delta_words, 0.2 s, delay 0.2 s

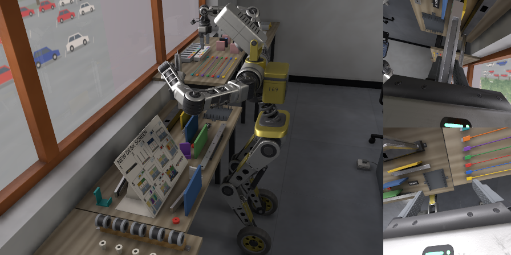R 58 636 2170, 0 100 0, 32 0 95, 110. L -95 699 1709, 24 64 73, -95 0 31, 26. Base. Camera 1055, -2 50 87, 100 4 0

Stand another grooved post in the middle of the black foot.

R right 0 L left 11 down 17 away 17 tipaway 0 close 26 B500500500
